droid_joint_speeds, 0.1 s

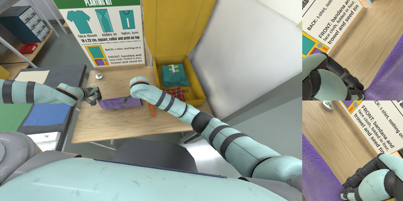R joints 48 -1 -53 91 43 -105 80, 420 135 913, -1 0 -100, 91 41 -1, 0, tips 13 33 106, 18 43 106, 3 43 105. L joints 75 95 -109 133 32 -51 109, 372 342 914, 0 0 -100, -100 -4 0, 0, tips 12 -32 105, 17 -43 106, 4 -41 105. Torso joints 300. Base. Head 7 55. Camera 99 11 1413, 50 6 -86, 12 -99 -1

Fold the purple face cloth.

[0.08, -0.01, 0.02, -0.18, -0.02, 0.18, -0.10, 1.00, 0.000, 0.000, 0.000, 0.000, 0.000, 0.000, 0.000, 0.000, 0.000, 0.03, -0.05, 0.02, -0.12, 0.08, 0.08, -0.09, 1.00, 0.000, 0.000, 0.000, 0.000, 0.000, 0.000, 0.000, 0.000, 0.000, 0.000, 0.000, 0.000, 0.00, 0.00, 0.00]
